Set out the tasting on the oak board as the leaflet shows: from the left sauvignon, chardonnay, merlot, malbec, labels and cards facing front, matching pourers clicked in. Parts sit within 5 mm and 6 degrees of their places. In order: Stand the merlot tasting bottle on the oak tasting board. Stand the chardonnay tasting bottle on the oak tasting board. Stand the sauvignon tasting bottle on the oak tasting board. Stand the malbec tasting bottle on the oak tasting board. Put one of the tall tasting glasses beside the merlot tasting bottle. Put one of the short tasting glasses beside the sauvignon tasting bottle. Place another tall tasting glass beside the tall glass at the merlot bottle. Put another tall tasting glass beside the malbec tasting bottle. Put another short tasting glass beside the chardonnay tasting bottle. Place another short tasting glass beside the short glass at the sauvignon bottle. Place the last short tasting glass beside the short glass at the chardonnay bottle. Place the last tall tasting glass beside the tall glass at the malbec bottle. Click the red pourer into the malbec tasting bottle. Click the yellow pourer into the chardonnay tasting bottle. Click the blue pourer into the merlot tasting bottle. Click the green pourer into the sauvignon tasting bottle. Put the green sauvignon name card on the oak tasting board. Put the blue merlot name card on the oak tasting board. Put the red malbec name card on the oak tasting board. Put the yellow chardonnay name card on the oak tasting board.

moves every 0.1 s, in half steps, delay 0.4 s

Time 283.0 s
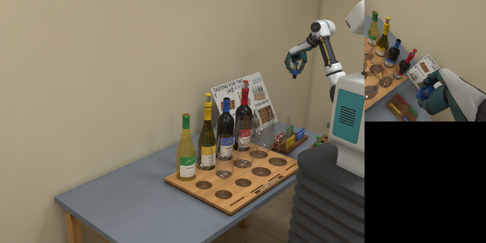C523 R625641741499600500409499542023t514526624i524564626m504566625r490543556l478541551e661647678

B511545533
B508535525
B506523516
hold
hold
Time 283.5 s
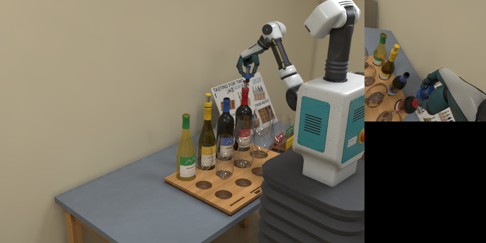C523 R569641724500600500404500528023t514526624i524564626m504566625r490543556l478541551e617647668

hold
hold
Rt503538483i496477490m501480490
hold
hold
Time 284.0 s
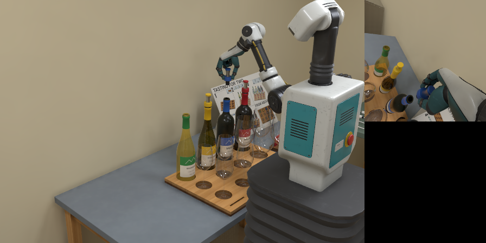C523 R552641717500600501403500523023t514526624i524564626m504566625r490543556l478541551e603647663

hold
hold
hold
hold
R497500494
